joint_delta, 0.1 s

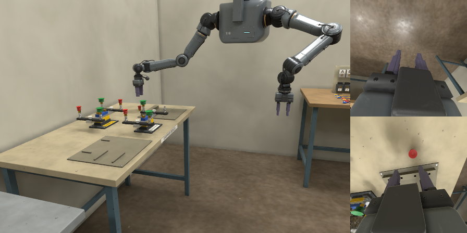R joints 14 28 59 56 -27 -87 39, 314 -723 137, 0 1 -100, -97 -26 0, 52. L joints 38 69 -81 107 -54 -27 135, 300 371 119, 0 0 -100, 30 -96 0, 41. Torso joints 687. Base. Camera 1864 683 544, -79 -54 -28, -56 83 -3

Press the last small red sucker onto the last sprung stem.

R495522506464503523485500 B500500500
